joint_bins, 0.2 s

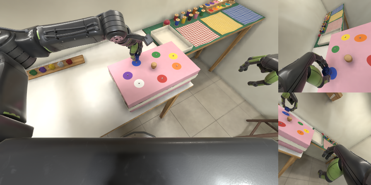R joints 119 120 -106 131 85 -54 -3, 342 -419 218, 26 1 -96, 93 25 26, 43, tips 15 18 124, 24 76 125, 6 76 125, -10 40 66, -21 39 59. L joints 85 29 -85 108 56 -73 59, 496 14 175, 0 -1 -100, -92 40 -1, 26, tips 16 -26 124, 24 -67 126, 6 -68 125, -10 -43 56, -22 -42 51. Torso joints 396. Base. Head 0 62. Camera 86 -2 566, 47 0 -88, 0 -100 0

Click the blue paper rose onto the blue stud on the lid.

128 128 128 128 128 128 128 115 128 128 128 128 128 128 128 128 128 128 128 128 128 128 128 127 128 127 127 127 129 128 31 128 128 128 128 128 128 128 128 128 128 128 128 128 128 128 128 128 128 128 128 128
